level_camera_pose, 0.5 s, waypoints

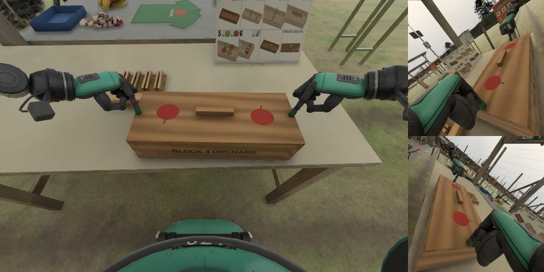R 259 321 307, -34 93 12, -80 -35 49, 0, tips 21 44 80, 17 48 124, 6 43 74, -10 40 66, -22 39 60. L -199 321 318, 33 93 16, -70 36 -61, 0, tips 21 -44 80, 17 -49 125, 6 -44 74, -10 -40 66, -22 -38 60. Base. Head 0 49. Camera 452, 0 83 56, 100 0 0
R565580327466593512420465549000t500500500i500500500m500500500r500500500l500500500 L450580330533593516430536439000t500500500i500500500m500500500r500500500l500500500 B500500500 E500500

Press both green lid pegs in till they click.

R565581327467594510420466550000t500501500i500501500 L450582330530594512428531438000t500499501i502512495
